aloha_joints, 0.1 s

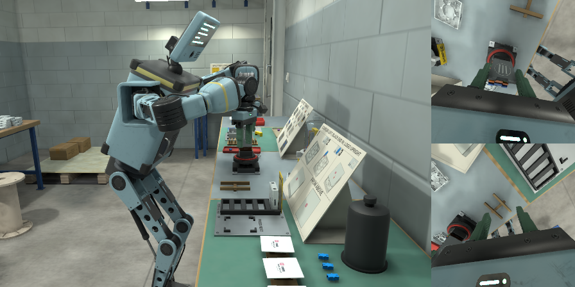R joints 115 58 -76 109 -86 103 -107, 469 -301 204, 0 0 -100, -35 -94 0, 56. L joints 134 2 -99 87 -71 83 2, 445 -65 207, 0 0 -100, -99 -17 0, 53. Torso joints 422. Base. Camera 630 -1511 506, -21 95 -24, 98 21 -1
[2.343, 0.035, -1.724, 1.520, -1.231, 1.456, 0.035, 0.49, 1.999, 1.006, -1.325, 1.906, -1.494, 1.801, -1.874, 0.51, 0.422, 0.000, 0.000, 0.000]

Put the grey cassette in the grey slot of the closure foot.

[2.341, 0.040, -1.726, 1.527, -1.233, 1.453, 0.037, 0.39, 1.999, 1.006, -1.325, 1.906, -1.494, 1.801, -1.874, 0.51, 0.422, 0.000, 0.000, 0.000]
